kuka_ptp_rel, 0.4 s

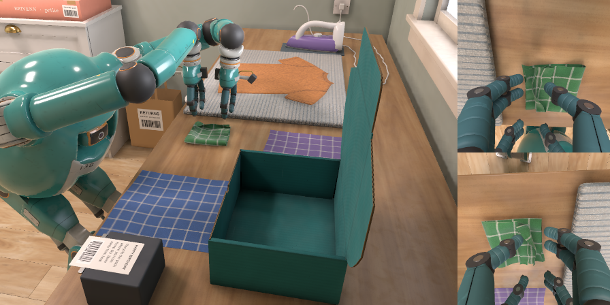R joints 147 8 -71 75 102 -95 -4, 371 224 833, 5 2 -100, -25 97 1, 31, tips 0 -25 146, 12 23 146, -12 23 147. L joints 123 86 -63 114 -69 102 -17, 466 248 832, -7 -2 -100, 24 -97 0, 30, tips 0 24 146, 12 -23 147, -12 -23 146. Torso joints 228. Base. Camera 953 -783 1382, -36 77 -53, 91 42 0

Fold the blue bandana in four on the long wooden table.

R: PTP_REL {A1 0.26, A2 0.19, A3 0.49, A4 0.04, A5 -0.03, A6 -0.45, A7 0.02}
L: PTP_REL {A1 0.44, A2 -0.30, A3 0.15, A4 -0.42, A5 0.28, A6 0.52, A7 0.12}
L: GRIP(30.1)
